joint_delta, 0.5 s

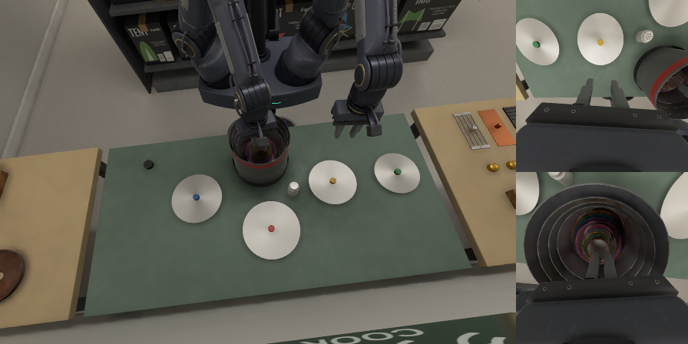R joints -60 45 -35 112 11 40 4, 369 -9 148, 0 0 -100, 31 -95 0, 7. L joints -50 23 -60 111 0 54 -7, 400 246 237, 0 0 -100, 0 -100 0, 33. Torso joints 545. Base. Camera 773 17 831, -40 -3 -92, 1 100 -4

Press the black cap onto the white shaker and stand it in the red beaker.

R464334382523407622488502 L515483490504487500481500 B500500500
